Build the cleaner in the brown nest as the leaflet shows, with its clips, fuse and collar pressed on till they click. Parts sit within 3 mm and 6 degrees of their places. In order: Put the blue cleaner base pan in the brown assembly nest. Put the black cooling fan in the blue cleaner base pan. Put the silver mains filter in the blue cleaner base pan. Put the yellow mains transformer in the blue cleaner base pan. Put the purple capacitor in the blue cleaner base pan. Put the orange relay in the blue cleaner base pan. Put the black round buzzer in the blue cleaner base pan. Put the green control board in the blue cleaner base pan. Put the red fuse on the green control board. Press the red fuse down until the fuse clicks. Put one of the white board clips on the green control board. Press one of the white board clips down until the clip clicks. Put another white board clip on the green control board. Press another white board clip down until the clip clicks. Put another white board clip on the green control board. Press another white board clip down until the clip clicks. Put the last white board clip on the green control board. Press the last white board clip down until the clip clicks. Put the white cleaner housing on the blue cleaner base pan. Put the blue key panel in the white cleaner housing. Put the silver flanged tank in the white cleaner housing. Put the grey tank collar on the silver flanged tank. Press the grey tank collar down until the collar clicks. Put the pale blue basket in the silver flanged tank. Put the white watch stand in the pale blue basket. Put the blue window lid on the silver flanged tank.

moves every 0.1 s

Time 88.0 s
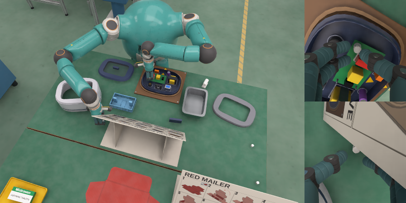C559 R429766379506600500500500400021t500480646i512518647m488518647e381712439 L492761448502600499484501599012t500515645i512485646m488486646e563692430

L501499487501500502500
L501500490
L501500496
Lm500499500
hold
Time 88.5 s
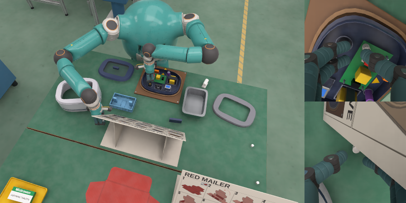C559 R429766379506600500500500400021t500480646i512518647m488518647e381712439 L493761445500600500484500599014t500516645i512485646m488485646e565693430

hold
L500501501
L500503501
L500506502
L500507503
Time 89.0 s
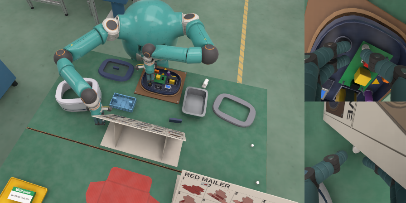C559 R429766379506600500500500400021t500480646i512518647m488518647e381712439 L493762445500600500484500599014t500516645i512485646m488485646e565693430

L499507503
L500510502t500502501
L500511501t500503503
L500512501t500506504
